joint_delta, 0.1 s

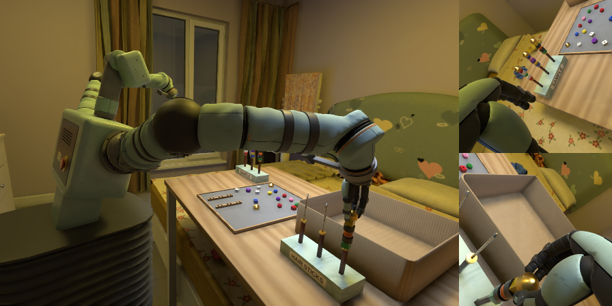R joints 90 127 -90 74 154 -67 -23, 387 -684 973, 0 0 -100, 100 0 0, 21, tips 13 21 105, 18 55 105, 4 55 106. L joints -15 135 46 95 154 -63 6, 530 240 1078, 0 0 -100, -77 64 0, 81, tips 13 10 103, 18 -89 104, 3 -90 105. Torso joints 138. Base. Camera -140 -858 1209, 66 71 -23, 74 -67 5

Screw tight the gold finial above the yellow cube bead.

R500500500500499500501482t501517496i499492498m500495498 B500500500
